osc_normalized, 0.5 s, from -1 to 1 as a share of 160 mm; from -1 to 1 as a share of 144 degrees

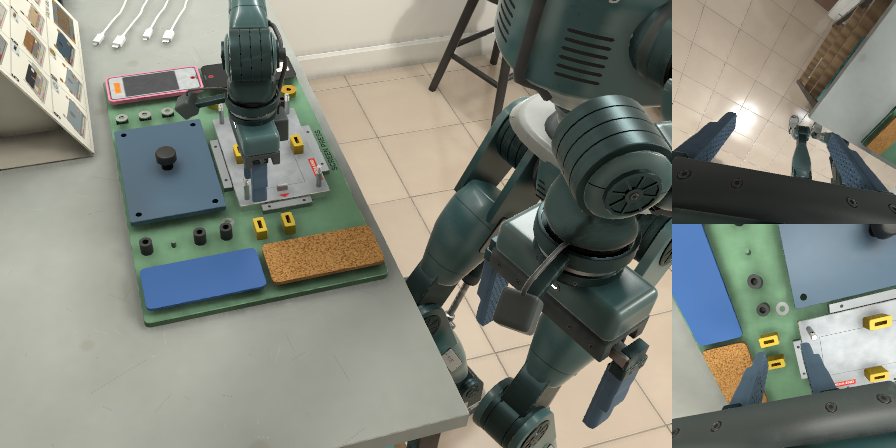R 439 -194 89, 0 -1 -100, -32 -95 1, 40. L 489 344 319, 0 0 -100, 0 -100 0, 110. Base. Camera 864 553 842, -44 -57 -70, -81 58 3

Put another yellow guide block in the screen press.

[0.038, 0.107, -0.206, 0.000, 0.000, 0.000, 0.27, 0.000, 0.000, 0.000, 0.000, 0.000, 0.000, -1.00, 0.000, 0.000, 0.000]
